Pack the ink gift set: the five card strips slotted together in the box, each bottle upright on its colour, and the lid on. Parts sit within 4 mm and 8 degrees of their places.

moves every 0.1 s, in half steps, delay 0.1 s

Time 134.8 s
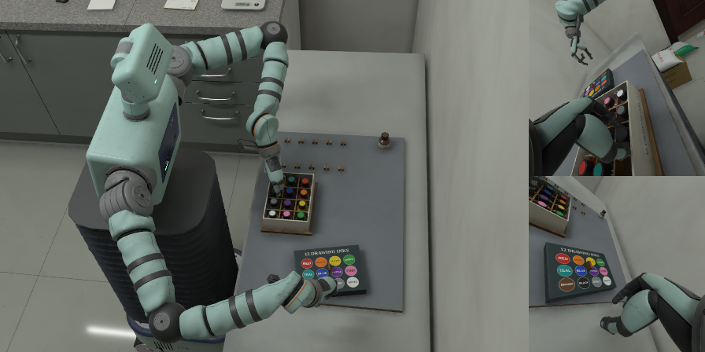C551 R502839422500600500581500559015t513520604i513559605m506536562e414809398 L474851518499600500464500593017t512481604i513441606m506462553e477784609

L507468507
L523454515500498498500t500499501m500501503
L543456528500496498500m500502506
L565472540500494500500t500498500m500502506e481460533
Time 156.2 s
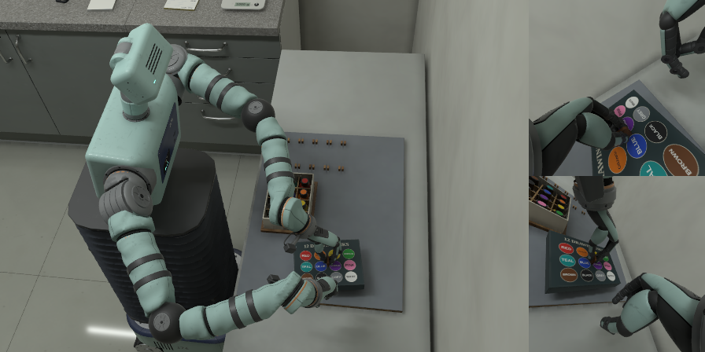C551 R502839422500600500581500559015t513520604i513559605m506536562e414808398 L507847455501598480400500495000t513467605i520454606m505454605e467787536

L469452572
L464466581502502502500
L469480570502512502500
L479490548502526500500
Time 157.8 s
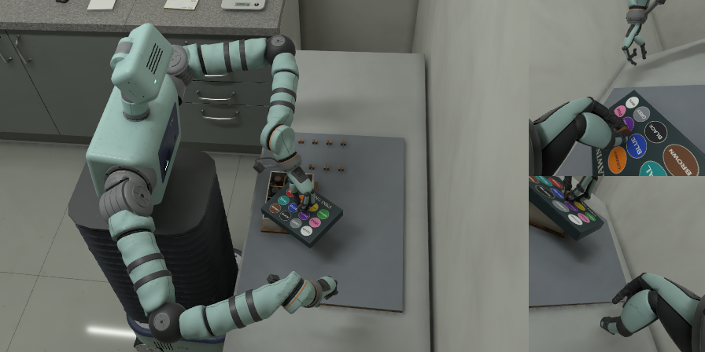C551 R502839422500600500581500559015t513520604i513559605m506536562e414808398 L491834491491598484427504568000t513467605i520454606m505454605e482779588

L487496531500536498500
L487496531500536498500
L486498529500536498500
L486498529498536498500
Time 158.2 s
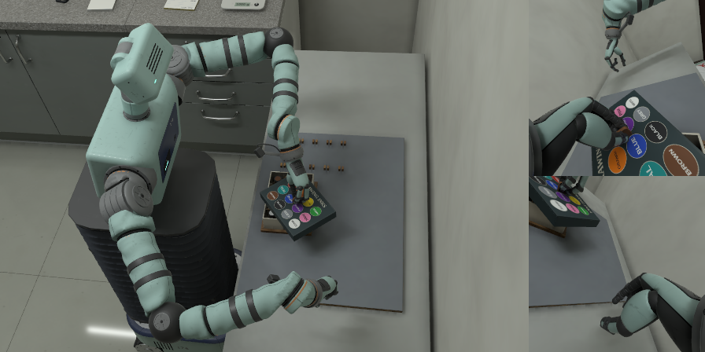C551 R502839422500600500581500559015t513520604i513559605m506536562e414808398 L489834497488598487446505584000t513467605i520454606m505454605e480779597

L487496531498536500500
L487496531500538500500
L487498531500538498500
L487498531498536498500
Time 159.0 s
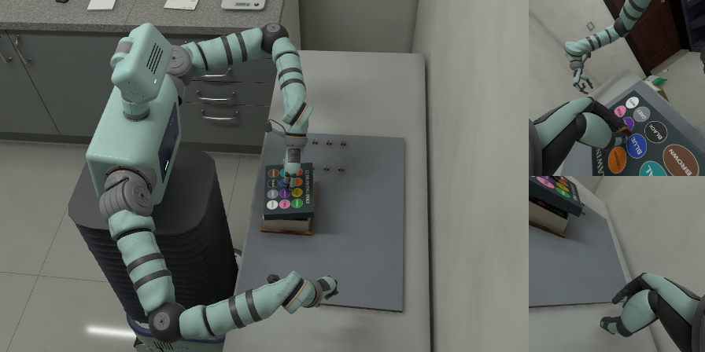C551 R502839422500600500581500559015t513520604i513559605m506536562e414808398 L483834510484598492502508600000t513467605i520454606m505454605e477785607

L492498513500514500500
L497496505500506500500
hold
hold
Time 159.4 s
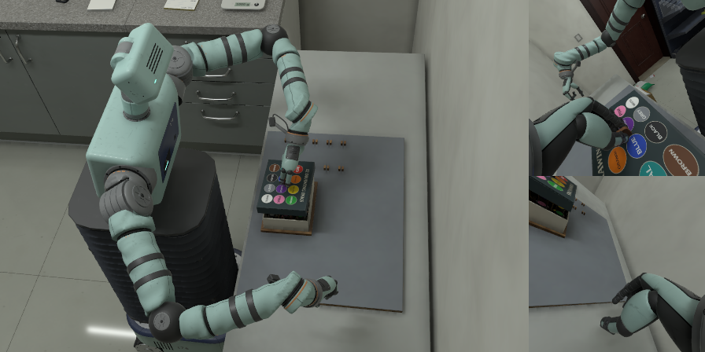C551 R502839422500600500581500559015t513520604i513559605m506536562e414808398 L482834513483598494514508599000t513467605i520454606m505454605e477787608

hold
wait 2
L498498502
hold
L498498500
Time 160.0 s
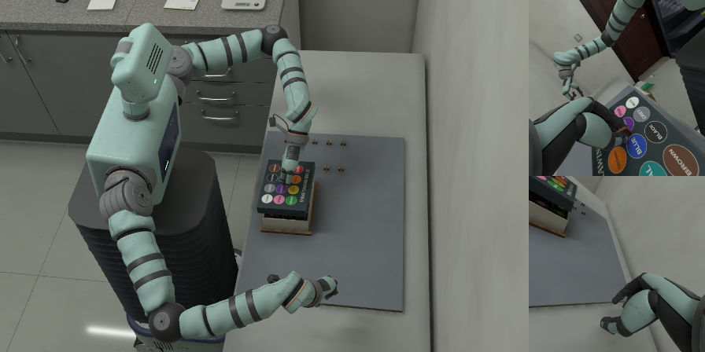C551 R502839422500600500581500559015t513520604i513559605m506536562e414808398 L482834513483598494514508599000t513467605i520454606m505454605e477787608

hold
hold
L498498502
L496508503500496498500
L496516503500492498500
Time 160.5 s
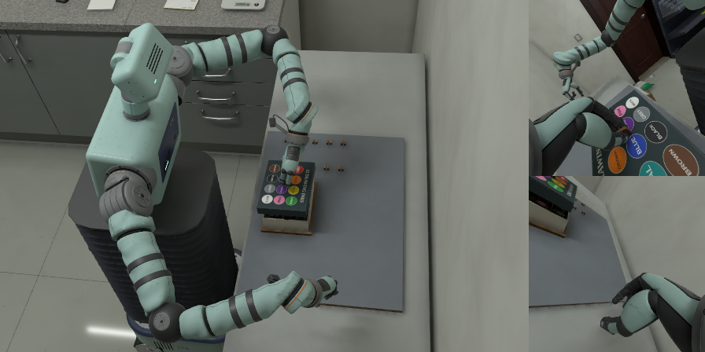C551 R502839422500600500581500559015t513520604i513559605m506536562e414808398 L482834512483598494514508599000t513467605i520454606m505454605e477787608

L496518503500494500500
L498516502
L503508495
L505500491
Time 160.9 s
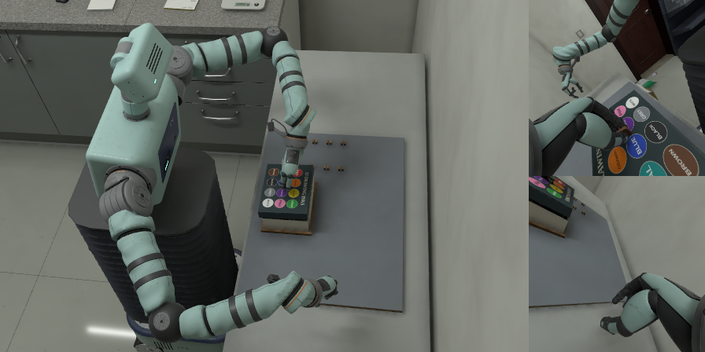C551 R502839422500600500581500559015t513520604i513559605m506536562e414808398 L482839512484598494511508599000t513467605i520454606m505454605e477789609

L503500493502498502500
L502504498505500503500
L502504500505500503500
L500504500505500503500i498509497
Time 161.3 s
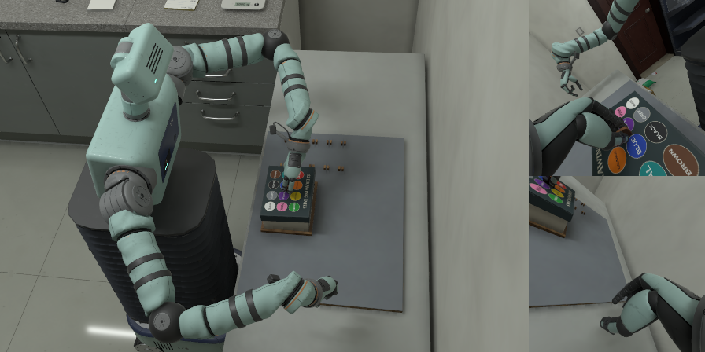C551 R502839422500600500581500559015t513520604i513559605m506536562e414808398 L483840511483598495510507599000t513467605i520454606m505454605e478789606

L498504502503500504500
L497504505
hold
hold
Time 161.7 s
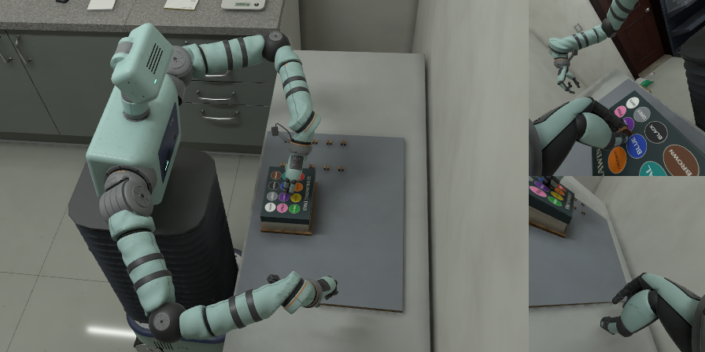C551 R502839422500600500581500559015t513520604i513559605m506536562e414808398 L483842511480598498510505599000t513467605i521455606m505454605e478790605

hold
L498504502
L498510502498500500500
L498512502
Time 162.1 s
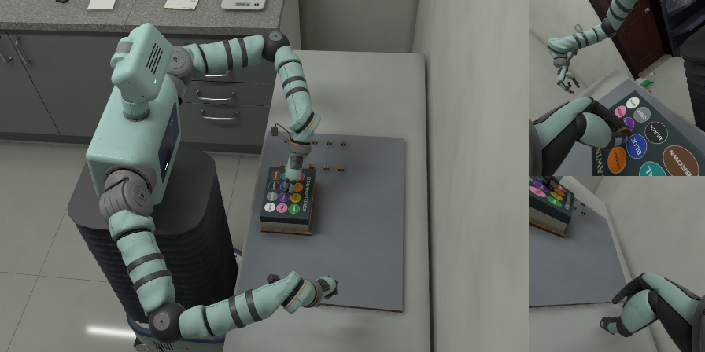C551 R502839422500600500581500559015t513520604i513559605m506536562e414808398 L483842511480598498510505599000t513467605i521455606m505454605e478790605

L498512502
L498508502
L498504502
hold
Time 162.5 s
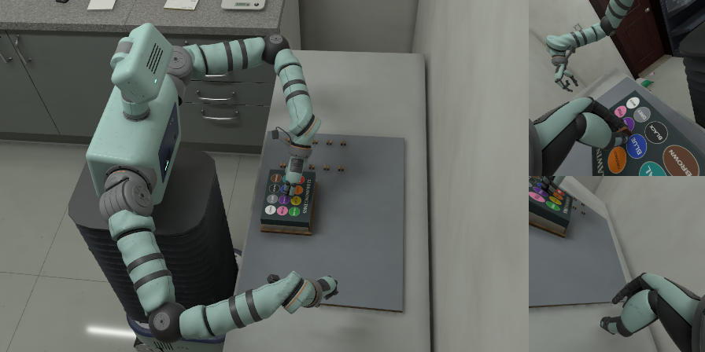C551 R502839422500600500581500559015t513520604i513559605m506536562e414808398 L483845511480598497510505599000t513467605i521455606m505454605e478793605

hold
Lt501493497i499505498m500503498
L498502502t501500500i500501500m500501500
Lt500501500i500499500m500499500
L496496503t500501500i500498500m500498500
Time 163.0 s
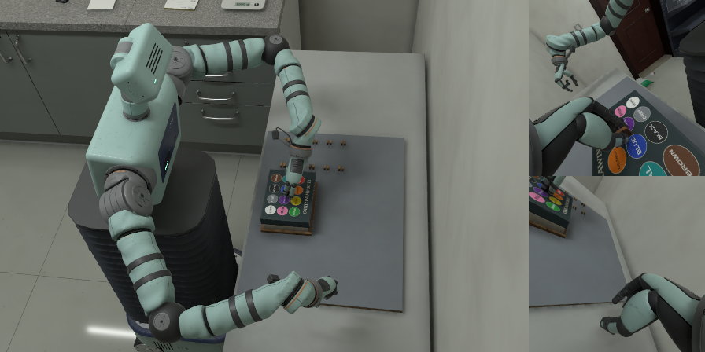C551 R502839422500600500581500559015t513520604i513559605m506536562e414808398 L483846511480598497510505599002t513468605i521454606m505453605e478793605

L496488503t500502500i500497500m500497500
L498474502t500502500i500497500m500497500
L499448508t500508499i499491499m500492500e501466506
L503428518i499491499
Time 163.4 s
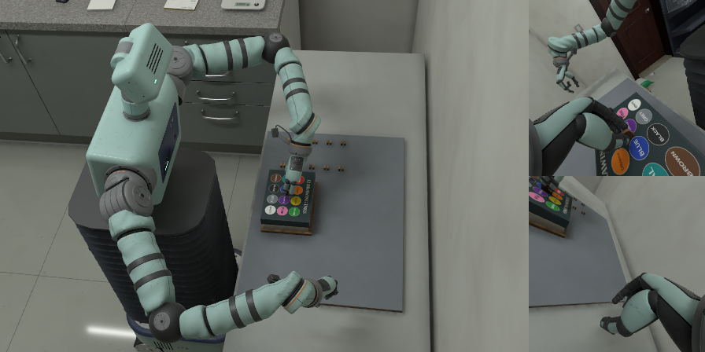C551 R503839422500600500581500559015t513520604i513559605m506536562e414808398 L483843511480598497510505599006t513470605i521452606m505451605e478792605

L508430537i499493500
L515442556t500503500i500497500
L523462579
L527482595
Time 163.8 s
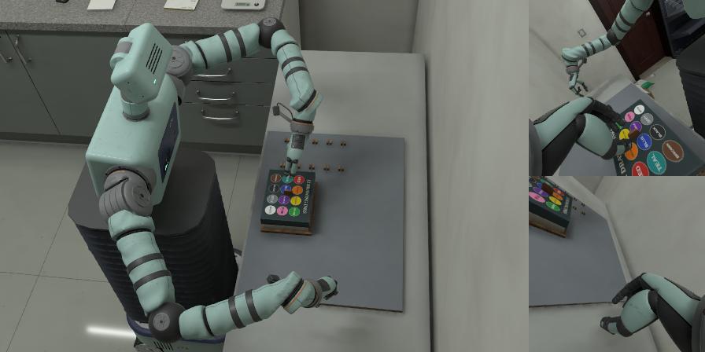C551 R502839422500600500581500559015t513520604i513559605m506536562e414808398 L485829519480598497510505599021t513477604i520443606m505444605e475783612

L528492599
L528498597
L523500581e472492539
L515498558
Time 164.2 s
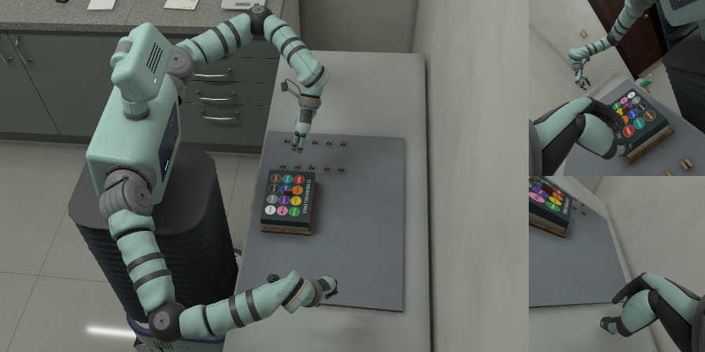C551 R502839422500600500581500559015t513520604i513559605m506536562e414808398 L492827542480598496510506599021t512477604i520444605m505444605e467782626

L507498529
L501498508
hold
L498498500
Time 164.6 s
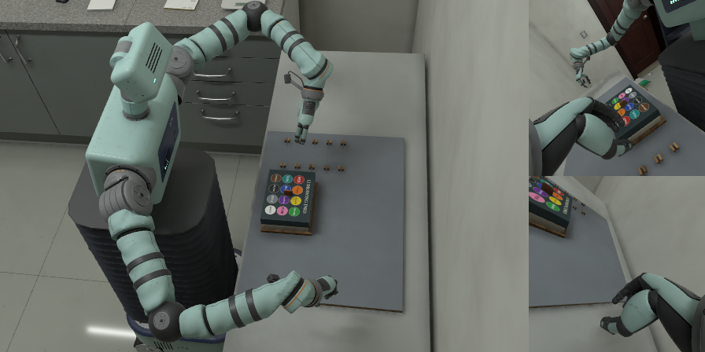C551 R502839422500600500581500559015t513520604i513559605m506536562e414808398 L494827547480598496510506599021t512477604i520444605m505444605e464781630

hold
hold
hold
hold
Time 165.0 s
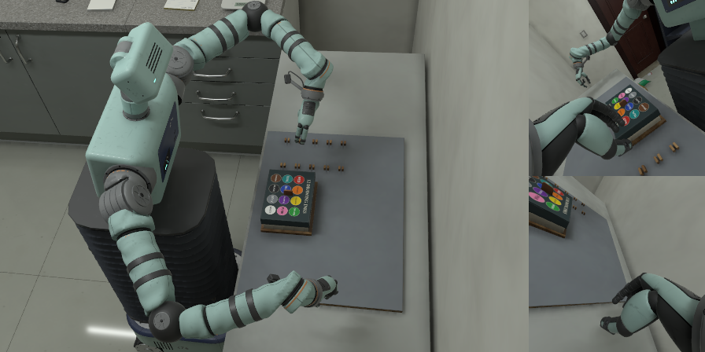C551 R502839422500600500581500559015t513520604i513559605m506536562e414808398 L494827547480598497510505599021t512477604i520444605m505444605e464781630

hold
hold
hold
hold
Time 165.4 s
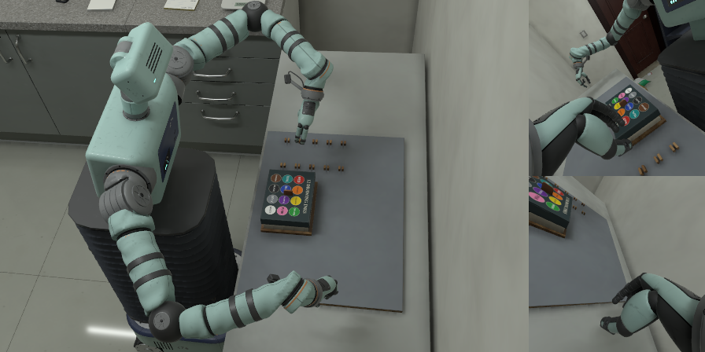C551 R502839422500600500581500559015t513520604i513559605m506536562e414808398 L494827547480598497510505599021t512477604i520444605m505444605e464781630

done
